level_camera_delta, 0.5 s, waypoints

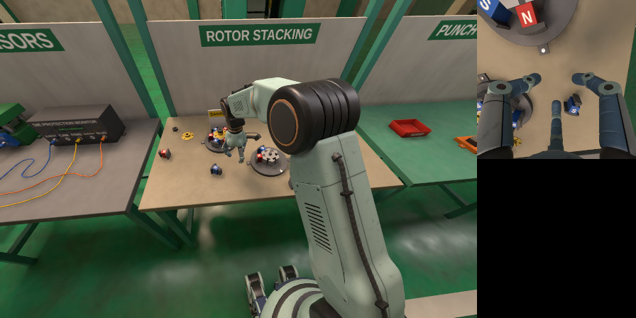R -5 549 497, 5 100 0, -61 3 -79, 56, tips 0 -36 146, 31 18 147, -31 18 147. Base. Camera 639, 0 76 65, 100 0 0

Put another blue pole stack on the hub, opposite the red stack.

R387516469502542505500t500500500i500500500m499500500
